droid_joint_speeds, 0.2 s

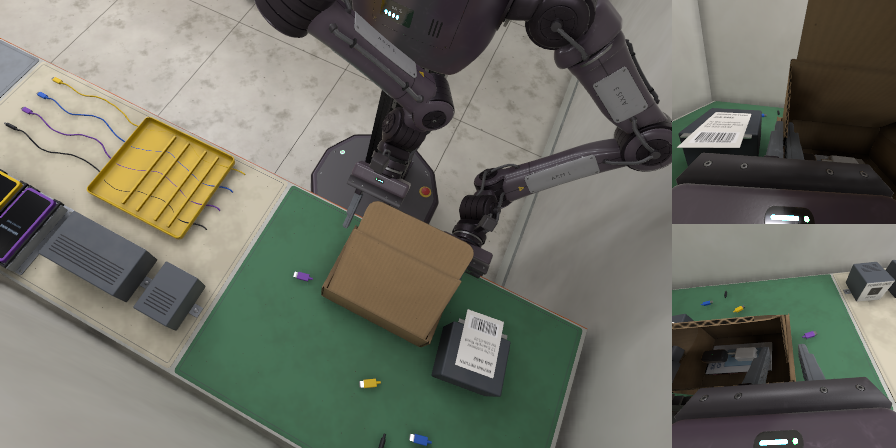R joints 108 -17 -119 103 -80 -37 35, 469 80 141, 79 1 -62, 1 -100 -1, 40. L joints 12 64 -74 110 66 -16 -133, 504 292 103, 100 2 -3, 2 -100 2, 2. Torso joints 747. Base. Camera 779 145 910, -35 -13 -93, -46 89 5

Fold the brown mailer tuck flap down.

[0.46, 0.69, 0.04, 0.83, 0.63, 0.00, -0.70, 0.46, 0.00, -0.02, 0.00, -0.01, 0.00, 0.00, -0.01, 0.99, 0.003, 0.000, 0.000, 0.00]
